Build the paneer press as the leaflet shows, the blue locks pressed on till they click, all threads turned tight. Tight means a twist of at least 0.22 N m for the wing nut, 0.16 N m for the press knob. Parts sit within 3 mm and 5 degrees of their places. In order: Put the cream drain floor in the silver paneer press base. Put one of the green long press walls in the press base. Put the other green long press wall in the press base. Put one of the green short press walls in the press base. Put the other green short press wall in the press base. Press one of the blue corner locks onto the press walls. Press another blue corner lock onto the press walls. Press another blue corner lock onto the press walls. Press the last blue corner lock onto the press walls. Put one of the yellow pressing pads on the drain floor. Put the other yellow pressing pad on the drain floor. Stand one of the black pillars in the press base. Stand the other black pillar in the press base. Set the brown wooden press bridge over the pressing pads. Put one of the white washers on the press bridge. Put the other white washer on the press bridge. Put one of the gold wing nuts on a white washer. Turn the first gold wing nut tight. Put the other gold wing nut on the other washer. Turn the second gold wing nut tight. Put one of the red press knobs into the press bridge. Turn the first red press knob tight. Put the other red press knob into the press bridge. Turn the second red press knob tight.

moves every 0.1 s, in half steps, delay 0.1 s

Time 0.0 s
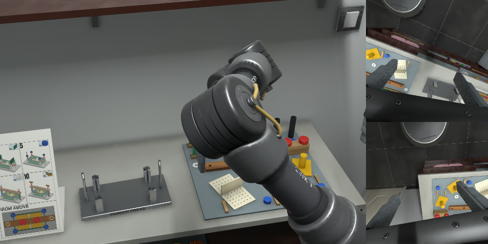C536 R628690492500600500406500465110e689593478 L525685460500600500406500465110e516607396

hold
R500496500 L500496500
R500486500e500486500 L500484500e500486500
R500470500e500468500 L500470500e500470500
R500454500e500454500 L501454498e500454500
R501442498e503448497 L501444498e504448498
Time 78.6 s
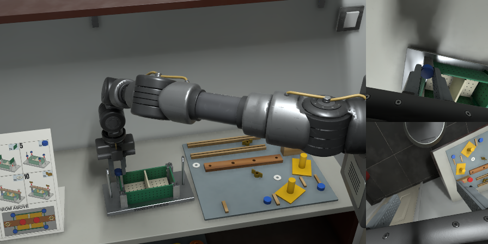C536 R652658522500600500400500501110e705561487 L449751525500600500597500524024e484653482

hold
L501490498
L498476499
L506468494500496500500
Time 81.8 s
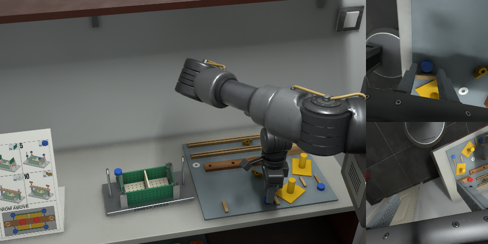C536 R652658522500600500400500501110e704561487 L564760509500600500498500600039e510662515

L498530499
L499522502
L499512502
hold
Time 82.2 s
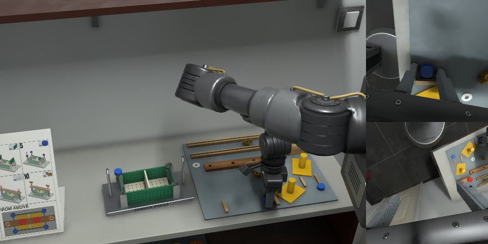C536 R652658522500600500400500501110e705561487 L564765509500600500498500600039e510666514

hold
L501500498500500500462
hold
hold
hold
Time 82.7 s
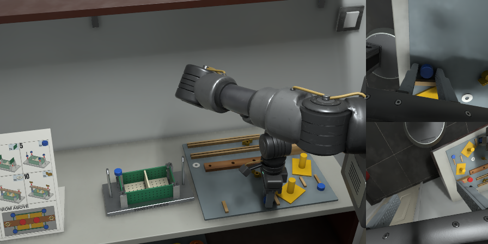C536 R652658522500600500400500501110e705561487 L564765509500600500498500600027e510666514

hold
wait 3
L500492500
L497484501
L483476500
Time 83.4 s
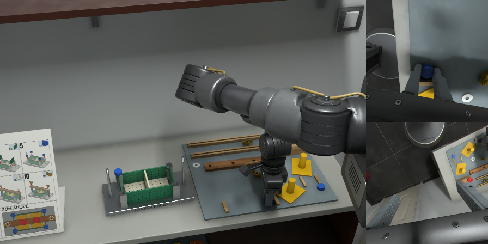C536 R652658522500600500400500501110e704561487 L564765509500600500498500600023e510666514

L460474499
L425472495e432460440
L396470494
L372466492
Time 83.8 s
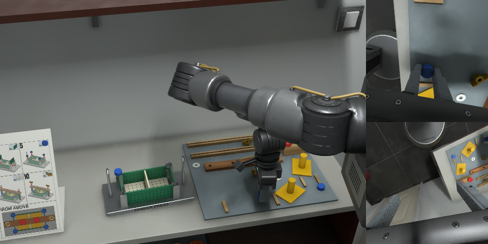C536 R653658522500600500400500501110e705561487 L557760509500600500499500600023e503661509

L362462490
L359460491500502500500
L359460491
L358460493
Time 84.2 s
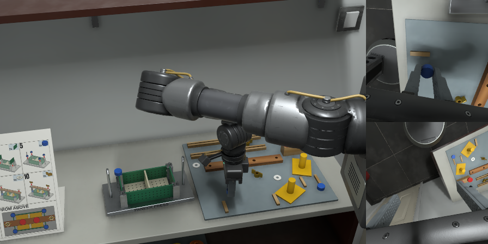C536 R652658521500600500400500501110e705562487 L528752507501600500499500600023e482651477

L358464493
L357476493499502502500
L357490491
L359498492
